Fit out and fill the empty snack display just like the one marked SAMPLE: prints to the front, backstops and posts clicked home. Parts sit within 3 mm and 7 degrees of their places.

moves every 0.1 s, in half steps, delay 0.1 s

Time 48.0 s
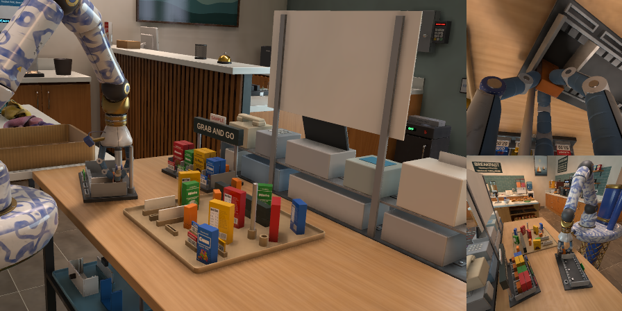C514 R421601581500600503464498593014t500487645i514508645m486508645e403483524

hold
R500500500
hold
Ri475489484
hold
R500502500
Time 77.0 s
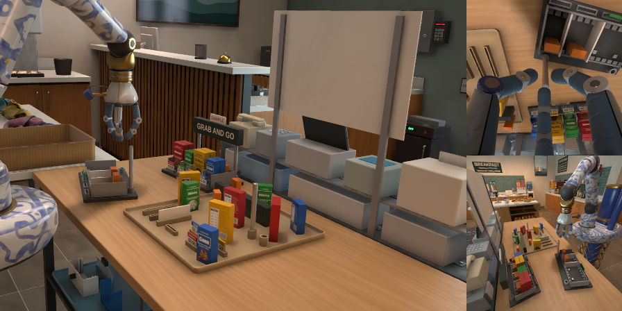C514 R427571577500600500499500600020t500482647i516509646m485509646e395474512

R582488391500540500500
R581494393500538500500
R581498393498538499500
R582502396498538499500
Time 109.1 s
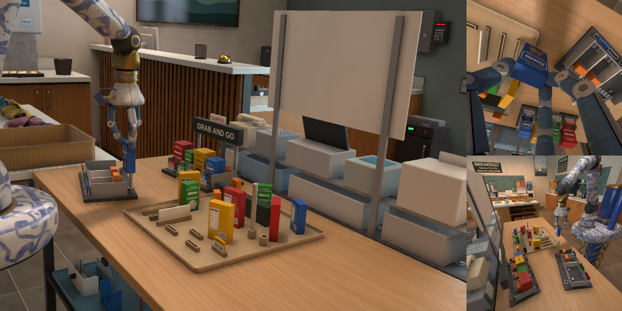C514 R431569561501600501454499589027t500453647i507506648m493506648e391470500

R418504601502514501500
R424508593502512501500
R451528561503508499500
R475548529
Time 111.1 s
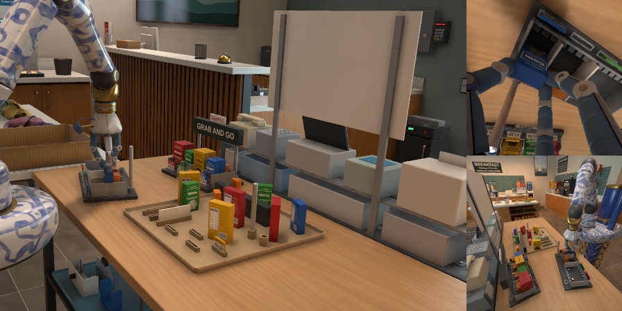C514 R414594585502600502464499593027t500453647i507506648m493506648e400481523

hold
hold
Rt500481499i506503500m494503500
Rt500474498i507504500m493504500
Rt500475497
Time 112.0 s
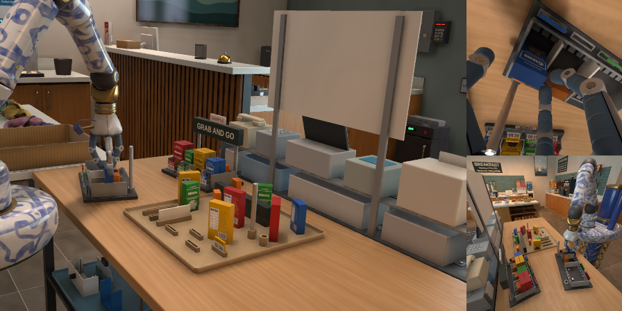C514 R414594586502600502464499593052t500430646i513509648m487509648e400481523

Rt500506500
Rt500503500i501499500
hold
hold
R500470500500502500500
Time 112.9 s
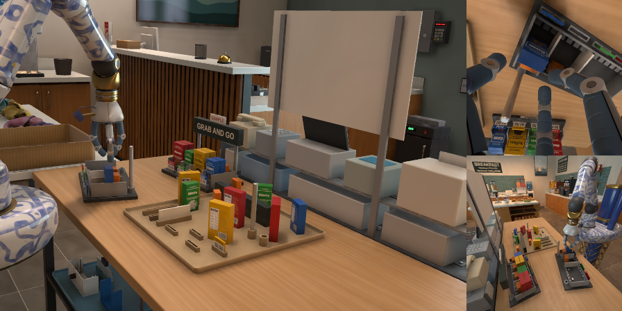C514 R416583585502600503470498595043t500442646i513507647m487508647e397477518

R609426500503568507500
R628452501504580505500
R634470500505584503500
R636486499505586503500
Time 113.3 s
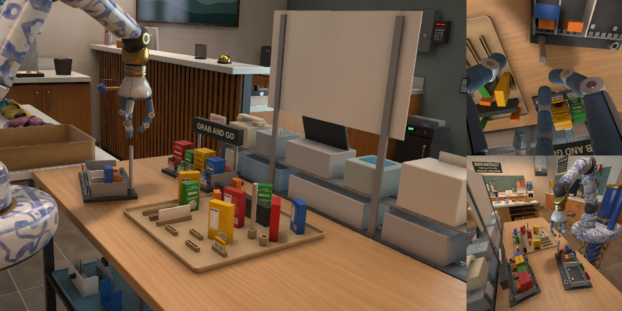C514 R437567586500600505515496599043t500442646i513507647m487508647e401478516

R638496501506588502500
R638506501507586500500
R637514502507586497500
R633526502507582497500
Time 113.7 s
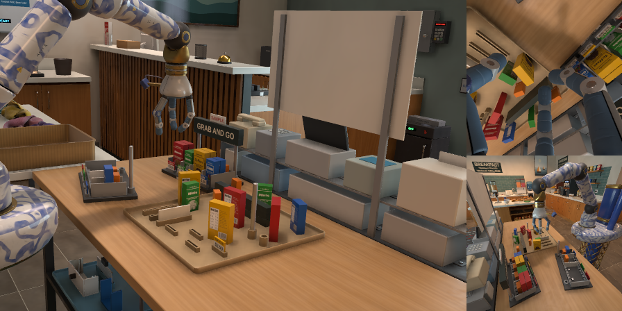C514 R465565586501600509571493570043t500442646i513507647m487508647e412487521

R630538505506580495500
R621558508506572495500
R610576510506564495500
R589596513503548495500
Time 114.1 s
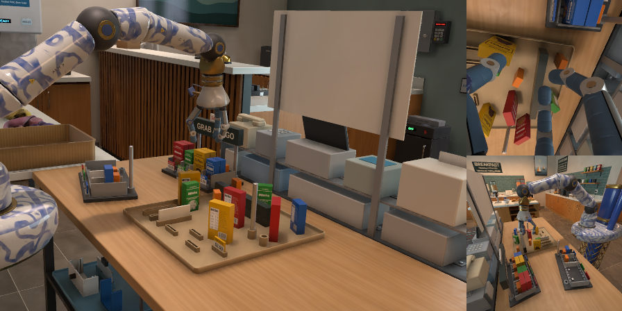C514 R492572587507599510597491520043t500442646i513507647m487508647e425504529

R566606514502532494500
R538594512502516494500
R517568507502506497500
R505536503
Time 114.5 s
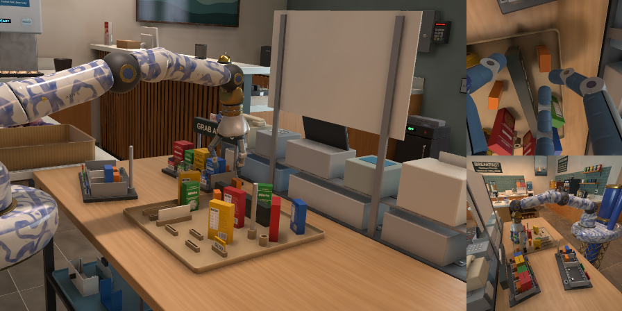C514 R506590589511599509599489495043t500442646i513507647m487508647e434526535

R503514502
hold
hold
Rt500513500i508505500m492504500
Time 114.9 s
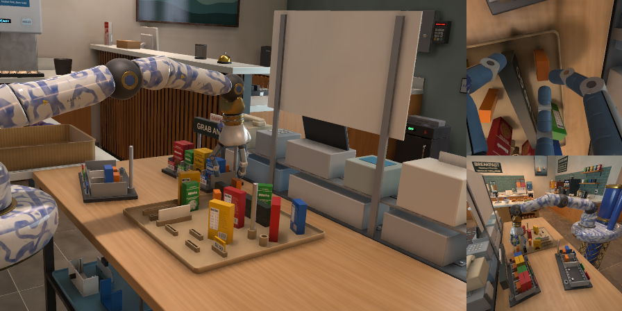C514 R508596589512599510599488494043t500442646i513507647m487508647e435529535

Rt500520501
Rt500519501
Rt500517501m496502500
Rt500516499
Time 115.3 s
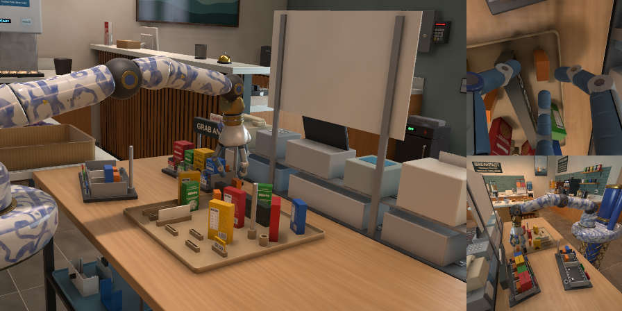C514 R508596589513599510599488494041t500461647i521512647m480512647e435529535

Rt500512499
hold
hold
hold
R501518498500498500500
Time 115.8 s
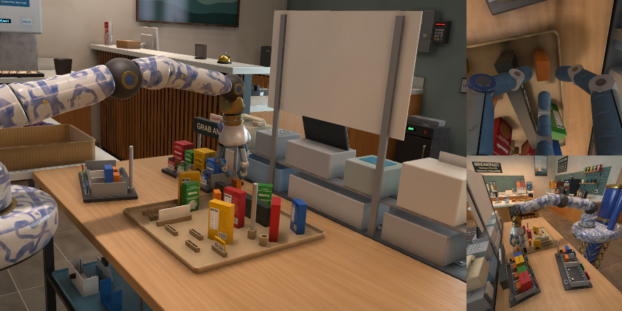C514 R508596589513599510599488494034t500475647i521512647m479512647e435529535

R504534498
R503534499500498500500
R500524500
hold
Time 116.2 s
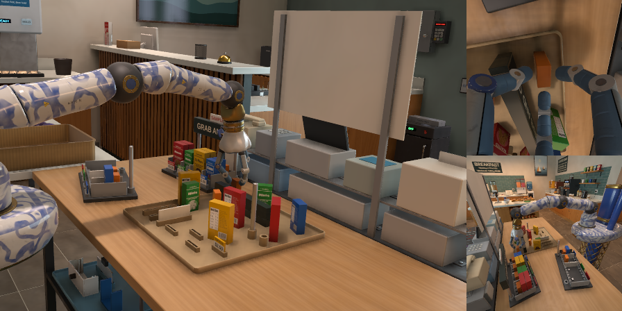C514 R508602589512599510599488495034t500475647i521512647m479512647e436531535

hold
R500500500
hold
Rt500503500i497498500m503498500
Rt500508500i495497500m505497500
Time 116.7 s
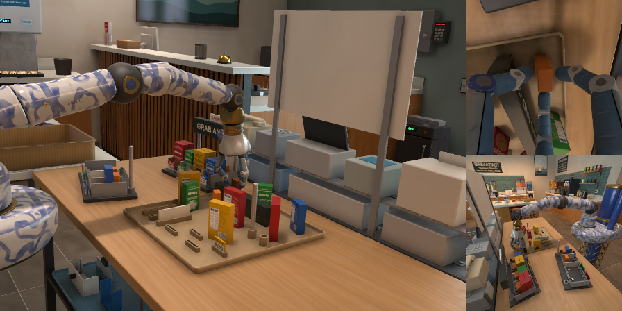C514 R508603589512599510599488495034t500475647i521512647m479512647e436531535

Rt500505500
Rt500505500i495497500m505497500
Rt500504500i495497500m505497500
Rt500510496i488493494m512493494
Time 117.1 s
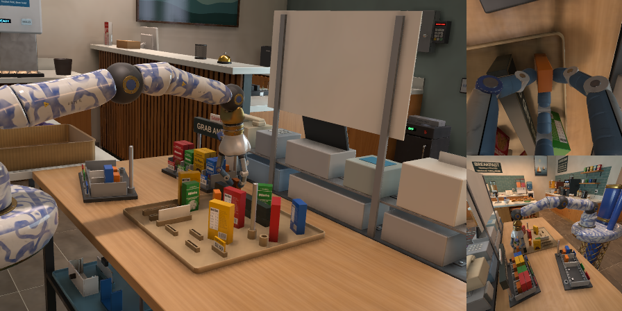C514 R508603589512599510599488495022t500481647i516509647m484509647e436531535

Rt500519490i477486484m522487485
Rt500520488i475485481m524486482
Rt500513493i484490490m515492491
Rt500511494i486491491m513493492
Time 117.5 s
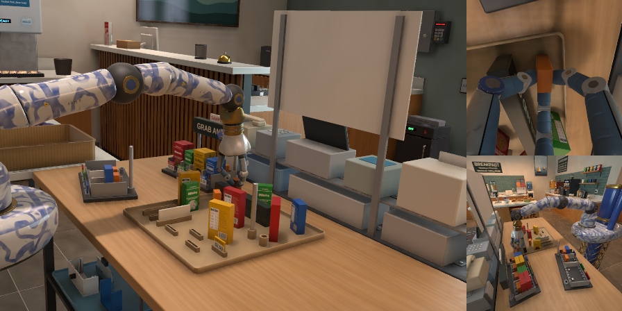C514 R508603589512599510599488495015t500484646i514509646m487507645e436531535

Rt500512494i485490491
Rt500514493i484489490m514492491
Ri483489489m516492491
R500494500t500515492
R497468498500498500500i482488488
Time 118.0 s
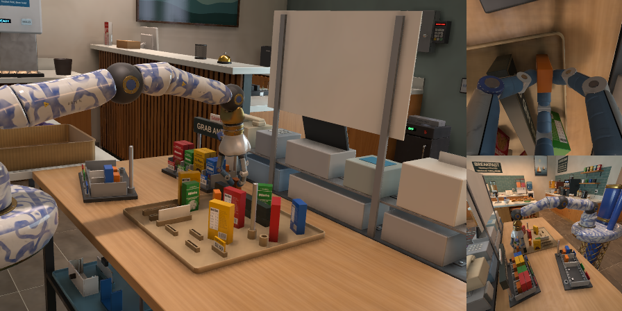C514 R508603589512599510599488495016t500484646i514508646m487507645e436531535

R489438495500494500500
R467408492500478500500
R440398488499456502500m516491490
R413412486498432503500t500516491i481487487m517490489
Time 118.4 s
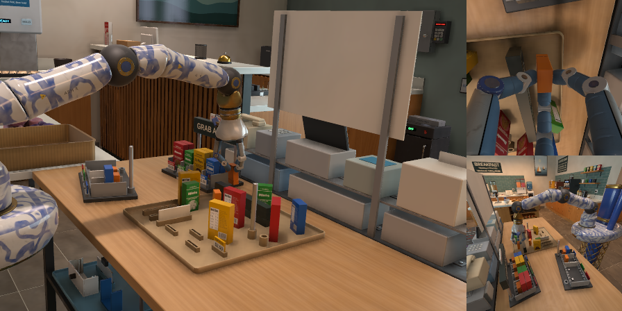C514 R505592589512599511599488502016t500484646i514508646m487507645e433521533

R394440485498416503500t500518490i478485485m520488487
R385468487496406502500t500521488i476484482m523487484e461414451
R384484488495402504500t500522487i474483480m524486483
R387494495495404504500
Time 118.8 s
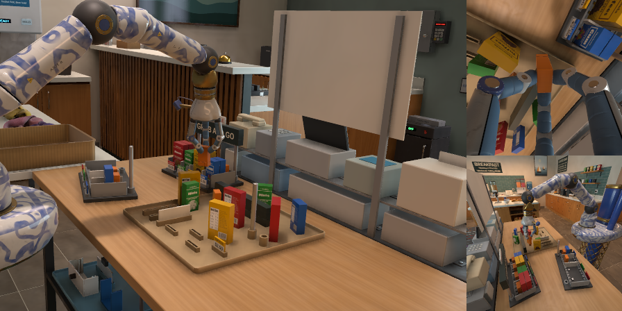C514 R481578586504599514577488563015t500484646i514508646m488507645e423498524

R388498503496404502500
R389500513496402502500
R393500521494402501500
R395500529496404499500
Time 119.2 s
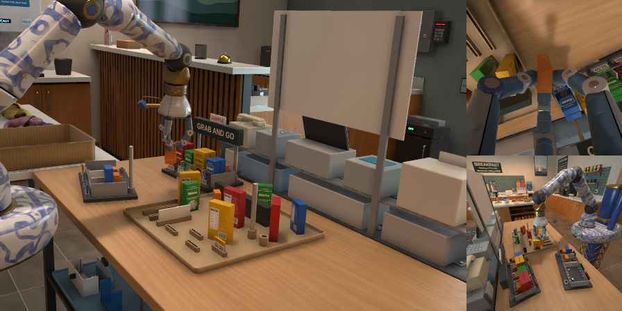C514 R457578587495599510518491598015t500484645i514508645m488507645e417489519

R395500539498404499500
R398498549498404499500
R398500556498404499500i475482480m524487483
R399504562498406499500
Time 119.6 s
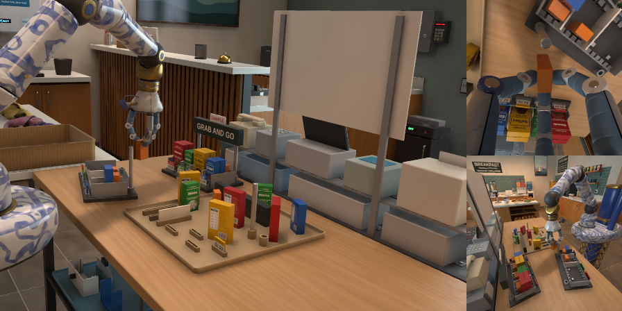C514 R438578594493600504457494590015t500484645i514508645m488507645e413488522

R401510563499406497500
R404524562501408498500
R413536556503416499500
R442548538503444499500
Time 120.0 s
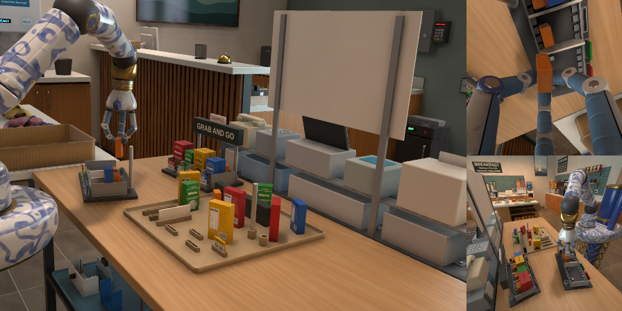C514 R415581609495600497407496535015t500484645i514508645m488507645e410493532

R471550517501474498500
R492532504501492498500
Rt500520489i477483483m520488487
Rt500516492i483486488m515491491
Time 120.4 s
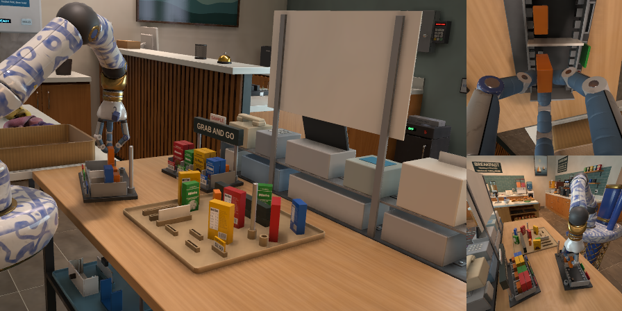C514 R410590612496600497401497516015t500484645i514508645m488507645e410499539

hold
R501500498
R500502500497500501500
R502502501494498501500
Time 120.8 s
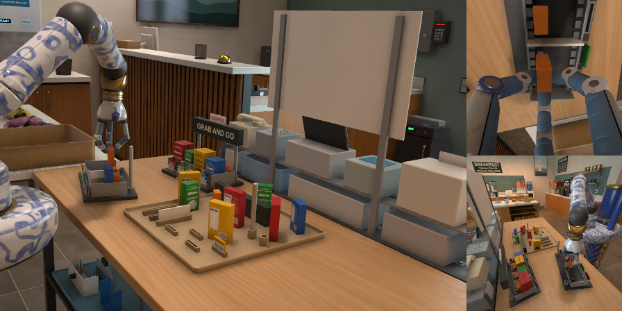C514 R410590612496600497401497517015t500484646i514508646m488507645e410499539

R502504504493498500500m514492492
R503504502493498500500
R502506501494498501500
R500510500
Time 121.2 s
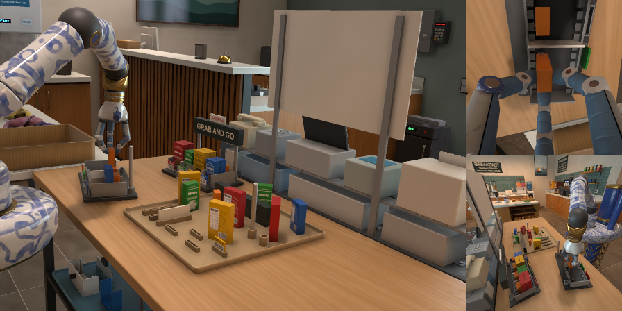C514 R410590613496600492401497516016t500484646i514508646m488507645e410502541

R500510500
R500510500
R500510500
R500512500
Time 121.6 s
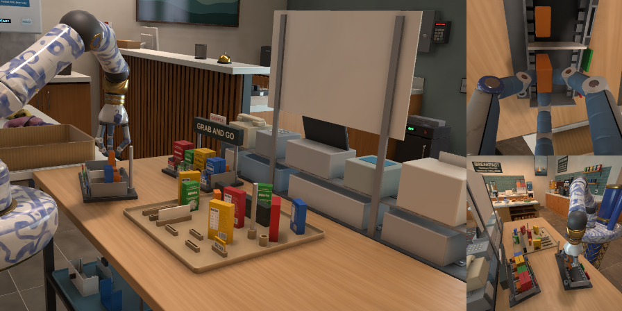C514 R410593613495600491401497515016t500484646i514508646m488507645e410503542

R500512500
R500510500
R500510500
R501512498
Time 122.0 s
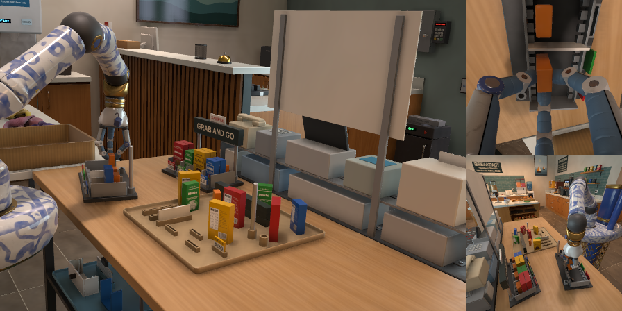C514 R410595613495600491401497515016t500484646i514508646m488507645e410504543

R501512498i484486488m513492492
R500510500
R500508500
R500508500
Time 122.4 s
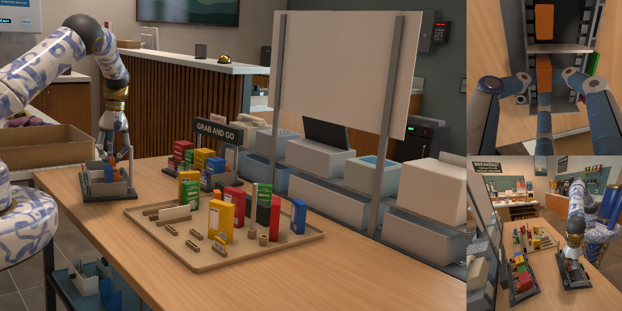C514 R410598613495600491401497515016t500484646i515508645m488507645e410505544

R501508498
R500506500t501517490i483486488m513491492
R500506500
R500506500
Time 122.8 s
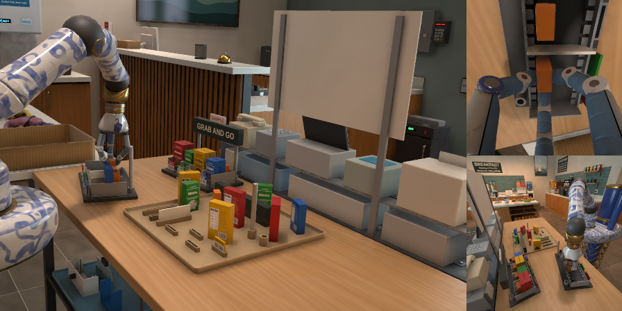C514 R410599613495600491401497515016t500484646i515508645m488507645e411506544

R498508499i482485488m514491492
R498510499t501518490i481485487m515490491
R500510500
R500510500
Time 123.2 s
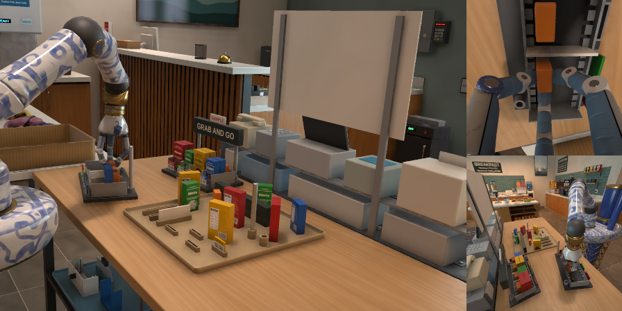C514 R410601613495600491401497515016t500484645i515508645m488507645e411507544

R500500500t501520489i479484485m516489490
Rt501521488i477483484m517488489
Rt501521488
Rt501521488
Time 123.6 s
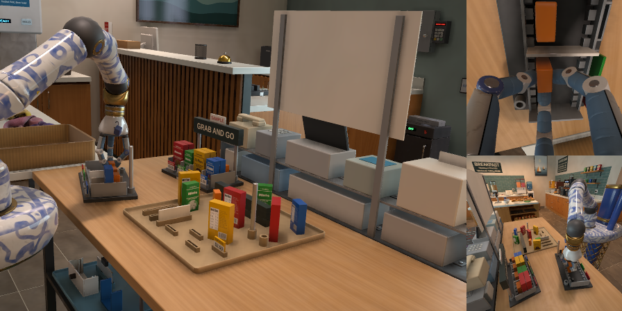C514 R410601613495600491401497515015t500484645i515508645m488507645e411507544

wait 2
R500508500t501523486i475481480m520487486
R500514500t501519489i480484486m514491491
R501520498t501520489i479484485m515490491
R501526498497500501500t501522487i476482482m518488488
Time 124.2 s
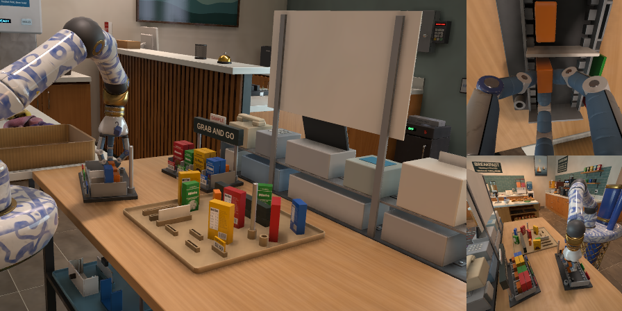C514 R410601613496600492401497515015t500484645i514508645m488507645e411507545

Ri472484480m525485481
R500522500t500523487i471483479m526484480
R500510500
R500498500t500522487
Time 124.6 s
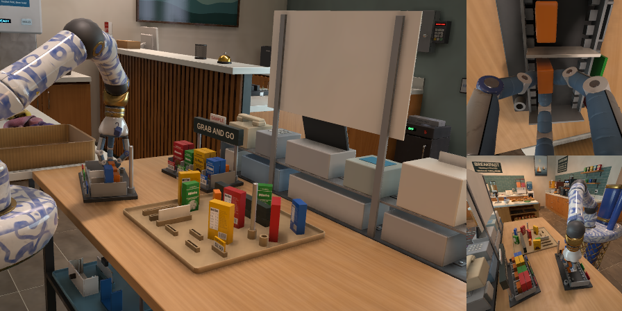C514 R410602613496599491401497515014t500485644i514508645m489507644e411508545

R500496500
hold
Rt500518491i477486485m520488486
Rt500516492i479488487m518489488
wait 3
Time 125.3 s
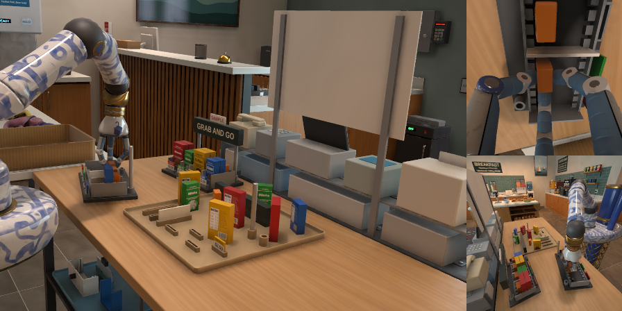C514 R410601613495599490401497515015t500484645i514508645m488507644e411507545

R500496500
hold
Rt500518490i477487485m520488486
Rt500520489i475485482m522487484
Rt500522487i472483479m525485481
R500500500t500523486i471483478m526484479
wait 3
Rt500520489i475485482m523487483
Rt500509496i489493494m510494494
Rt500499500i500500501m500500501
Rt500499500i501500500m499500500
Rt500499500i501501500m499501500
Rt500499499m499501499
Ri500500499
Ri500500499
hold
hold
R501468498
